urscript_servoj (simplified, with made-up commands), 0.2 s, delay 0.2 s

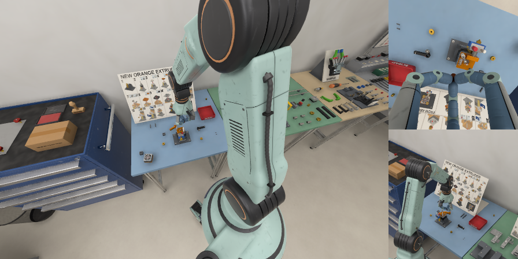R joints 10 14 117 2 41 -64, 404 -71 134, 1 0 -100, 61 79 1, 5, tips 0 -11 133, 10 6 133, -9 5 132. Torso joints 287. Base. Camera 27 165 678, 45 -37 -82, -63 -77 0
servoj([0.1751, 0.2523, 2.0402, 0.0371, 0.7210, -1.1158])
rq_move(245)
set_thumb([0.000, -0.011, 0.133])
set_index([0.010, 0.006, 0.133])
set_middle([-0.009, 0.005, 0.132])
set_torso([0.287])
set_base([0.000, 0.000, 0.0000])

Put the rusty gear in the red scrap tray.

servoj([0.3561, 0.4039, 1.9203, 0.0657, 0.6922, -1.3857])
rq_move(250)
set_thumb([0.000, -0.009, 0.132])
set_index([0.008, 0.004, 0.132])
set_middle([-0.008, 0.004, 0.132])
